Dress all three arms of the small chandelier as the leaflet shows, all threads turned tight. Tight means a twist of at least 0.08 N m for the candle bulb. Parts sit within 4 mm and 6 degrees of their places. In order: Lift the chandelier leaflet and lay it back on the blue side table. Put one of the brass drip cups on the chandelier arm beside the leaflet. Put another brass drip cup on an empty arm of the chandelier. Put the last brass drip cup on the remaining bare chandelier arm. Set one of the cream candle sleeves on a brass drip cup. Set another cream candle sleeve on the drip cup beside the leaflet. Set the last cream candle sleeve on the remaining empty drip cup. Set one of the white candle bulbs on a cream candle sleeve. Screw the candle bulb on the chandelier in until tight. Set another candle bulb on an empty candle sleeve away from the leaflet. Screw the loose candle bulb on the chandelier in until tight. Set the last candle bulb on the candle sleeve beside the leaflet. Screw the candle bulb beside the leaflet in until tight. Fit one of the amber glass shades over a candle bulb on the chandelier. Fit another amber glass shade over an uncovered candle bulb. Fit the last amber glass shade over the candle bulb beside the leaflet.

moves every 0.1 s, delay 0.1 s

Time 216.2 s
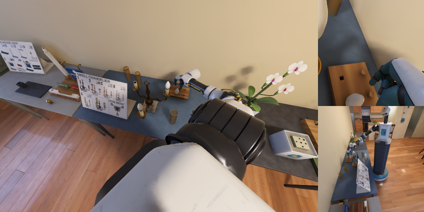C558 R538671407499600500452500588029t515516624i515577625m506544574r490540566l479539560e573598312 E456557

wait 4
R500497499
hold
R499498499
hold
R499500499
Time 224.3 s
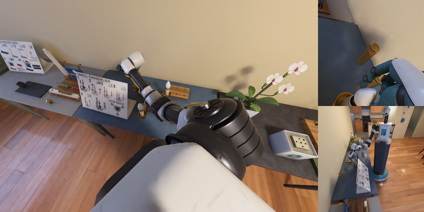C558 R453640404500600500452500588006t500531625i531560625m506545568r490541561l478540556e502611315 E456557

Rt512508498i493491496m500500501
Rt513509498i492491496
Rt514510497i492490496
Rt514511497i492490496
Rt512513496i493488496
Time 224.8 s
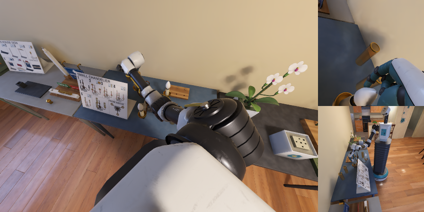C558 R453640404500600500452500588014t508525625i523565626m506545569r490541562l479540557e502611315 E456557

Rt511514496
Rt505501500i497500500
Rt503499500i499503500r500500501
Rt502497500i499504500
Rt498498499i502503499
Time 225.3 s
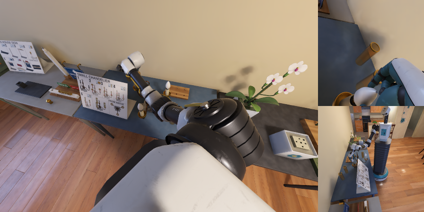C558 R453640404500600500452500588020t516522625i515569626m506545569r490541562l479540557e502611315 E456557

Rt490500499i509500499
Rt483504500i515496500
Rt483508500i516492500
Rt490509500i508492500
Rt500511500i500490499
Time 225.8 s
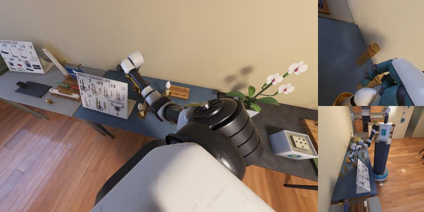C558 R453640404500600500452500588011t497527624i533563625m506545569r490541563l479540557e502611315 E456557

Rt508512499i494488497
Rt510512499i493488497
Rt511507499i493491497
Rt511507499
Rt512507499i493492497
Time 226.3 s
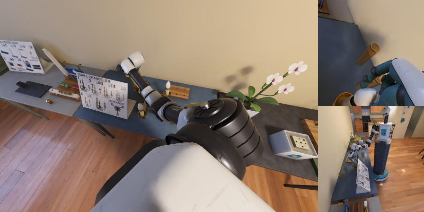C558 R453640404500600500452500588006t500531624i530560625m506545569r490541563l479540557e502611316 E456557

Rt513508498i493491496
Rt514509498i492491496
Rt514511497i492490496
Rt513512497i493489496
Rt512514496i495488496
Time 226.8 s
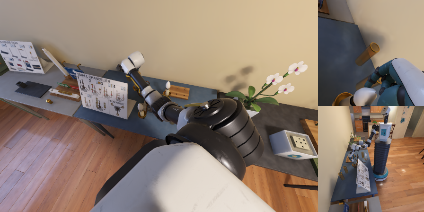C558 R453640404500600500452500588016t511524625i519566625m506545569r490541563l479540557e502611315 E456557

hold
Rt503500499i497502500
Rt502497499i499505500
Rt500497500
Rt494498500i506502500
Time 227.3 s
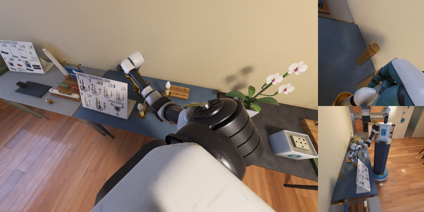C558 R452640404500600500452500588020t517522624i515569625m506545569r490541563l479540557e502611315 E456557

Rt486502500i513498500
Rt482507500i516493500
Rt487510500i512491500
Rt496510500i504491499
Rt505512500i496489498
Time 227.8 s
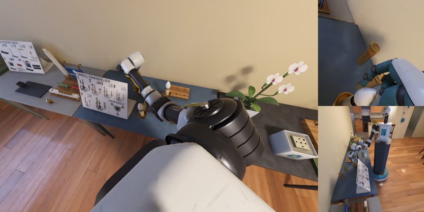C558 R453640404500600500452500588011t497528624i533563625m506545569r490541563l479540557e502611315 E456557

Rt510512499i493488497
Rt511508499i493490497
R500499499t511507500
Rt512507499i493491496
R500499498t512508498i492492496
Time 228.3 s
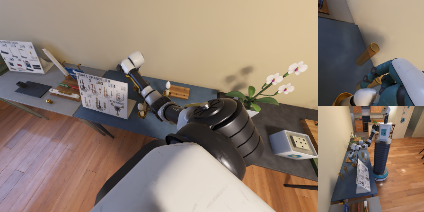C558 R453640405500600500452500588007t500530625i530560625m506545569r490541563l479540557e502611316 E456557

Rt514509498i492492496
Rt514510497i492491496
Rt514512497i493490496
Rt512513496i494488496
Rt510514496
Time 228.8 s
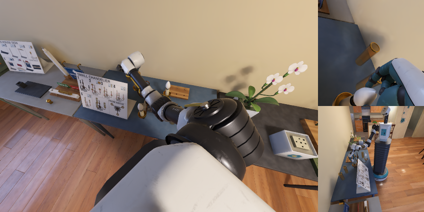C558 R453640404500600500452500588016t512525625i519566625m506545569r490541563l479540557e502611315 E456557

Rt504500499i497501500
Rt502498499i498504500
Rt501497500i499505500
Rt497498500i503503500
Rt489500500i511499500
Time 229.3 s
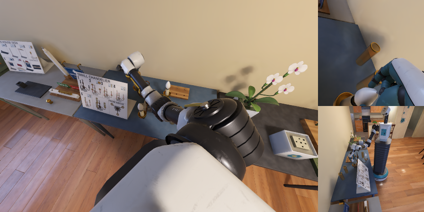C558 R452641404500600500452500588022t516521624i516571625m506545569r490541563l479540557e502611315 E456557

Rt483505500i516494500
Rt483509500i514492500
Rt492510500i507492500
Rt502511499i499490498
Rt509512499i493488497
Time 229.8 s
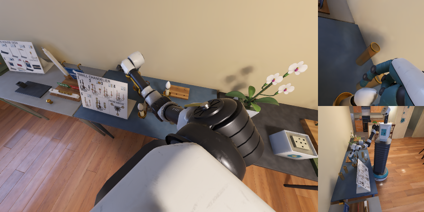C558 R453640404500600500452500588008t497530624i533562625m506545569r490541563l479540557e502611315 E456557

Rt510511499i493488497
Rt511507500i494491497
Rt512507500i494491497
Rt512507499i492492496
Rt513508498i491492496
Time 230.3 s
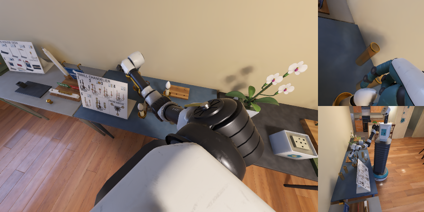C558 R453640404500600500452500588008t501530625i530561626m506545569r490541563l479540557e502611315 E456557

R500499498t514509497i492491496
Rt514511497i493490496
Rt513512496i494489496
Rt511514496i495488496
hold
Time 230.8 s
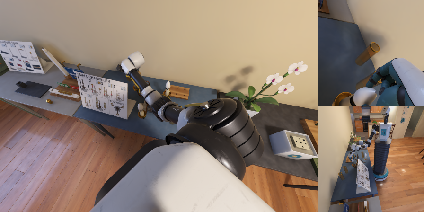C558 R453640404500600500452500588016t513524625i518566625m506545569r490541563l479540557e502611315 E456557

Rt503499500i497502500
Rt502496500i499505500
Rt499497500i501504500
Rt492499500i507502500
Rt484503500i514497500
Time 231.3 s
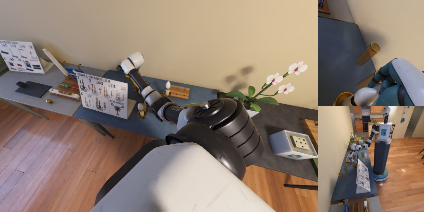C558 R453641404500600500452500588022t516521625i516571625m506545569r490541563l479540557e502611315 E456557

Rt482508500i516492500
Rt488509500i510491500
Rt498510499i502491499
Rt507512499i495489498
Rt511512498i493488496
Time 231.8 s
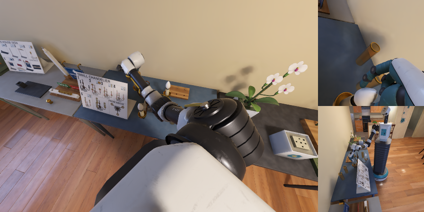C558 R453641404500600500452500588006t498532625i532561625m506545569r490541563l479540557e502611315 E456557

Rt511507500i493490497
Rt511507500
Rt512507499i493491496
R500499498t513508498i493491496
Rt514509498i492491496
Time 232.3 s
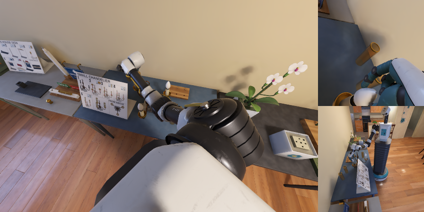C558 R453640404500600500452500588009t502529625i529562625m506545569r490541563l479540557e502611315 E456557

Rt514510497i492490496
Rt513511497i492489496
Rt512513496i494488496
Rt510514496
Rt505500500i498501500
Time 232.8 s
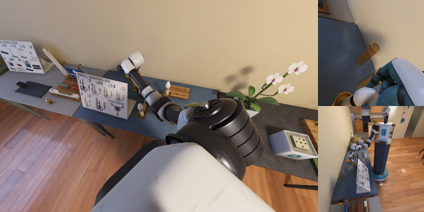C558 R453641404500600500452500588016t514524625i516566625m506545569r490541563l479540557e502611315 E456557

Rt503497500i499504500
Rt501496500i499504500
Rt495498499i504503499
Rt487501500i512499500
Rt483506500i517494500
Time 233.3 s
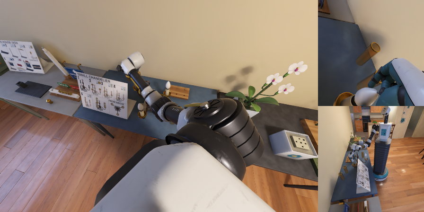C558 R453641404500600500452500588022t513521624i518571625m506545569r490541563l479540557e502611315 E456557

Rt485509500i514492500
Rt493510499i505491499
Rt503512499i497489498
Rt510513499i493487497
Rt511508500
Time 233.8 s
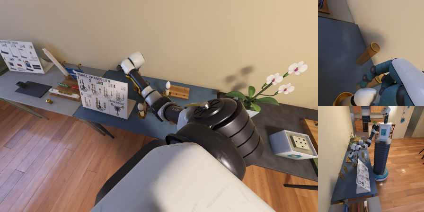C558 R453641404500600500452500588004t499533624i532559625m506545569r490541563l479540557e502611315 E456557

Rt511507500i493491497
Rt512506500
Rt513507498i492492496
Rt513508498i491491496
Rt514509497i491491496
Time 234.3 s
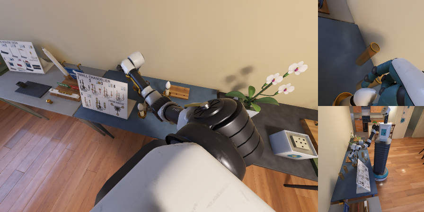C558 R453641404500600500452500588011t504528624i526563625m506545569r490541563l479540557e502611315 E456557

Rt513511497i492490496
Rt512513496i494489496
Rt510514496
Rt505500500i497500500
Rt503498500i499503500
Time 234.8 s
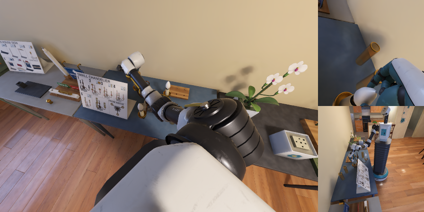C558 R453641404500600500452500588017t516524625i515567625m506545569r490541563l479540557e502611315 E456557

Rt502496500i499504500
R499499499t498497500i502503500
Rt490500500i509500500
Rt483505500i515496500
Rt483509500i516492500
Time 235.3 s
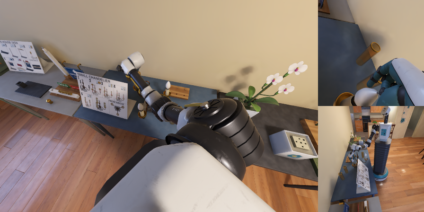C558 R453641404500600500452500588020t507522625i525569625m506545569r490541563l479540557e502611315 E456557

Rt490509499i509492499
Rt500510499i500490498
Rt508512499i494488497
Rt510512499i492488497
Rt511507500i493491498
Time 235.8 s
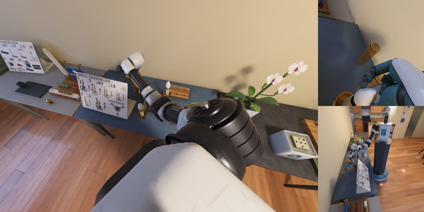C558 R453641404500600500452500588005t499532624i532559624m506545569r490541563l479540557e502611315 E456557

Rt512507499
Rt512507499i493492497
Rt513508498i493492496
Rt513510497i492491495
Rt513511497i492491496
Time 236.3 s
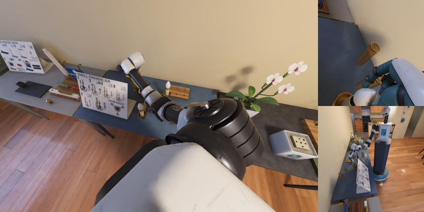C558 R453641404500600500452500588013t505526625i525563625m506545569r490541563l479540557e502611315 E456557

Rt513512496i493490496
Rt512514496i495489496
Ri498488497
Rt504500499i498502500
Rt502497499i499505500
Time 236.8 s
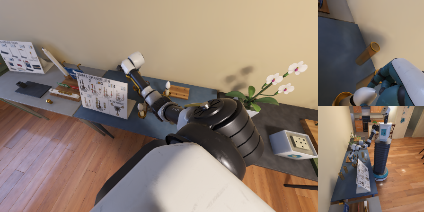C558 R453641404500600500452500588017t516524624i516566625m506545569r490541563l479540557e502611315 E456557

Rt500497500
Rt494498500i506502500
Rt486502500i513498500
R501498499t482507500i516493500
Rt487510500i512492500
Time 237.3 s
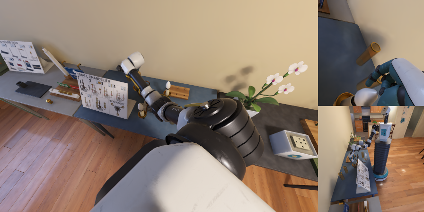C558 R453641404500600500452500588020t506522624i525569625m506545569r490541563l479540557e502611315 E456557

Rt496510500i504491499
Rt505512500i496489498
Rt510512499i493488497
Rt511508500
Ri493491497
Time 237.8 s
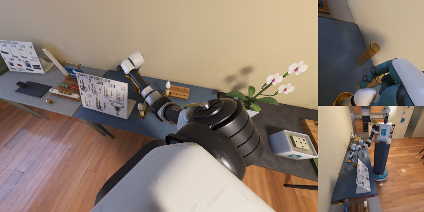C558 R453641404500600500452500588005t499532624i531559625m506545569r490541563l479540557e502611316 E456557

Rt512507499i493492497
Rt512508498i492492496
Rt513509497i492492496
Rt514510497i492491496
Rt514512497i493490497
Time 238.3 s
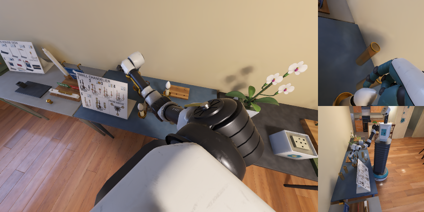C558 R453641404500600500452500588013t505526624i524564625m506545569r490541563l479540557e502611315 E456557

Rt512513496i494489496
Rt510514496
Rt504500500i497501500
Rt503498500i499504500
Rt502497500i499505500
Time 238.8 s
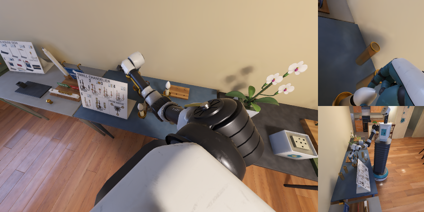C558 R453641404500600500452500588018t515523625i515567625m506545569r490541563l479540557e502611315 E456557

Rt497498500i503503500
Rt489501500i511500500
Rt482505500i516495500
Rt484509499i515492500
Rt492509499i507491499
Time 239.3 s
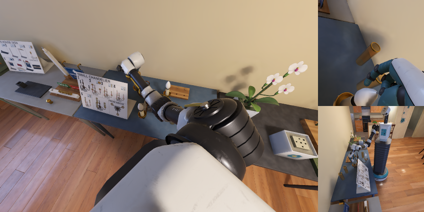C558 R453641404500600500452500588018t502524625i529568625m506545569r490541563l479540557e502611315 E456557

Rt502511500i499490499
Rt508512499i493488497
Rt510512499i493488497
R500499498t511507500i494491497
Rt511507500i493491497
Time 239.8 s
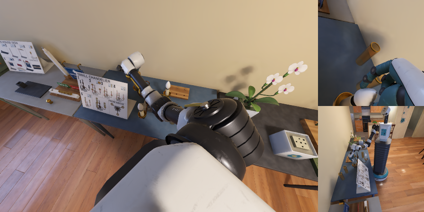C558 R453641404500600500452500588005t499532624i531559625m506545569r490541563l479540557e502611315 E456557

Rt512507499i492492497
Rt514507498i492492496
Rt514509497i492491496
Rt514510497i492490496
Rt513512496i493489496
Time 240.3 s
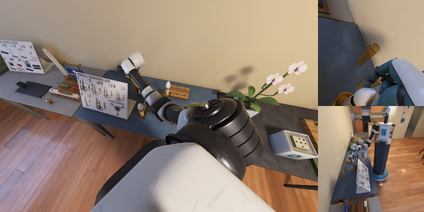C558 R453641404500600500452500588014t507526625i523565626m506545569r490541563l479540557e502611315 E456557

Rt511514496
hold
Rt503499500i498502500
Rt502496500i499505500
Rt499496500i500504500
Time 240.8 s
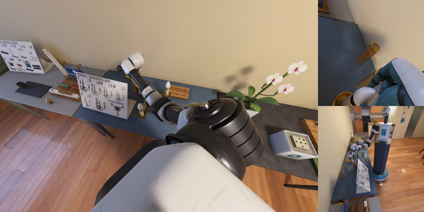C558 R453641404500600500452500588018t516523624i515568625m506545569r490541563l479540557e502611315 E456557

Rt492499500i507502500
Rt484503500i514497500
Rt483508500i517492500
Rt489509500i511491500
Rt498510500i502491499
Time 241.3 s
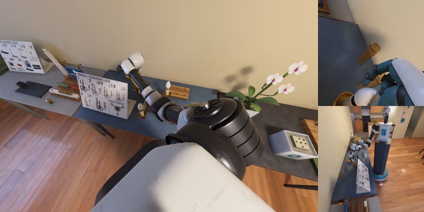C558 R453641404500600500452500588012t498527625i533564626m506545569r490541563l479540557e502611315 E456557

R500498499t507512499i495489497
Rt510512498i493488496
Rt511508499i493490497
Ri493491497
Rt511507499i492492497
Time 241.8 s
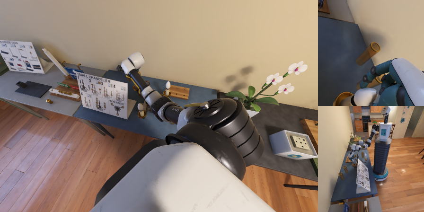C558 R453641404500600500452500588007t501530624i531560625m506545569r490541563l479540557e502611315 E456557

Rt512508498i492492496
Rt513509497i492491496
Rt513511497i492490496
Rt513513496i493490496
Rt511514496i494489496
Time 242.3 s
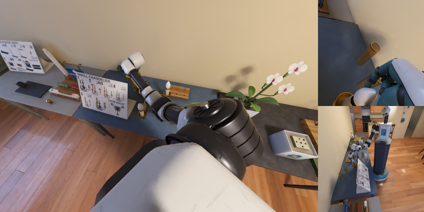C558 R453641404500600500452500588016t511524625i519566625m506545569r490541563l479540557e503611315 E456557

Rt509515496
Rt503500499i498501500
Rt501497499i500504500
Rt500497500i500504500
Rt495498500i505503500
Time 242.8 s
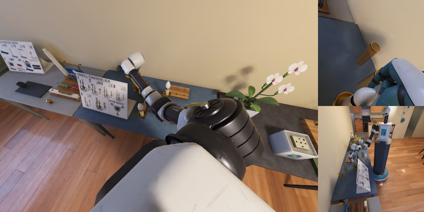C558 R452641404500600500452500588021t517521624i515569625m506545569r490541563l479540557e502611315 E456557

Rt487502500i512499500
Rt482507500i516494500
Rt485509500i513492500
Rt494509500i505491500
Rt504511500i498489499
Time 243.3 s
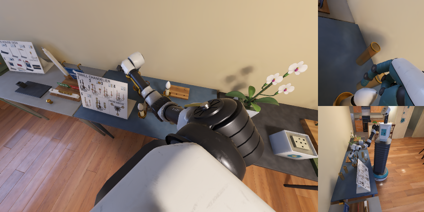C558 R453641404500600500452500588012t497527624i533564625m506545569r490541563l479540557e502611315 E456557

Rt509512499i493487497
Rt511508500i493490497
R500499498t511507500
Rt512507499i493492496
Rt512508498i492492496
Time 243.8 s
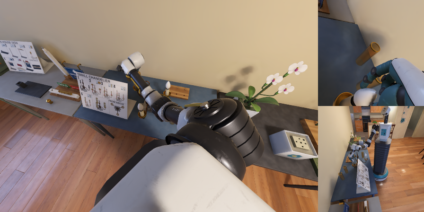C558 R453641404500600500452500588006t500531625i531560626m506545569r490541563l479540557e502611315 E456557

Rt513508498i491492496
Rt514509497i492491496
Rt513511497i493489496
Rt512512496i494488496
Rt510514496
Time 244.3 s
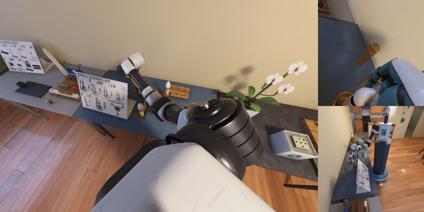C558 R453641404500600500452500588015t510525625i519566625m506545569r490541563l479540557e502611315 E456557

Rt505500500i497500500
Rt503498500i499503500
Rt502496500i499504500
Rt498497500i502503500
Rt490500500i509501500
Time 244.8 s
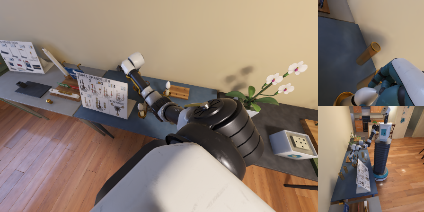C558 R453641404500600500452500588021t517521624i515570625m506545569r490541563l479540557e502611315 E456557

Rt483505500i515496500
Rt483509500i516492500
Rt490509499i509491499
Rt500510499i500490498
Rt508512499i494488497
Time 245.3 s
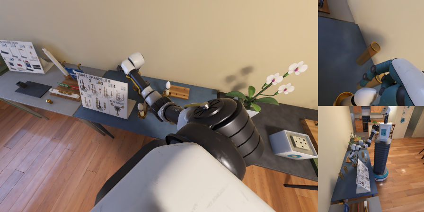C558 R453641404500600500452500588007t497531624i533561625m506545569r490541563l479540557e502611315 E456557

Rt510512499i492488497
Rt511507500i493491498
Rt512507500i494491497
Rt512507499i493491496
Rt512508498i492491496
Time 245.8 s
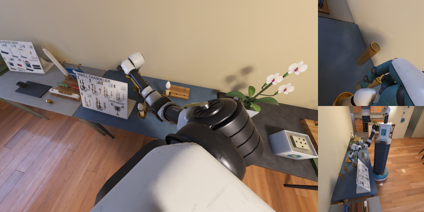C558 R453641404500600500452500588007t501530625i530561626m506545569r490541563l479540557e503611315 E456557

Rt513509497i491491496
Rt513510497i492490496
Rt513512497i494489496
Rt511514496i495488496
hold
